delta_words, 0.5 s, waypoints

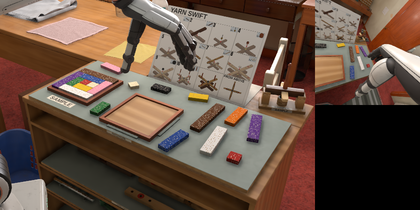R 1 417 893, 0 100 0, 96 0 27, 136, tips 21 -16 175, 30 148 177, 6 149 178, -18 150 173, -40 147 146. Base. Camera 1563, 1 52 85, 100 -1 0

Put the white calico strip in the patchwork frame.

R right 0 tipaway 0 close 20t500500500i494500500m501432475r500445491l503462510
